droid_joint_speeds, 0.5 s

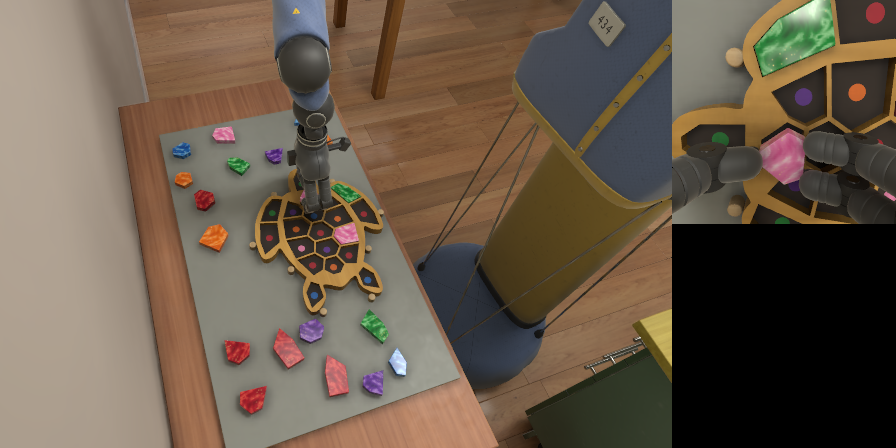R joints 90 44 -113 120 -68 -11 80, 608 -202 910, 1 3 -100, 10 99 3, 27, tips 0 -27 159, 15 23 160, -15 22 160. Torso joints 824. Camera 886 384 1813, -28 -46 -84, -91 42 8

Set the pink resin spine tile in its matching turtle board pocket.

[-0.03, 0.00, -0.01, -0.02, 0.02, -0.01, -0.07, 0.92, 0.000, 0.000, 0.000, 0.000, 0.000, 0.000, 0.000, 0.000, 0.000, 0.000]
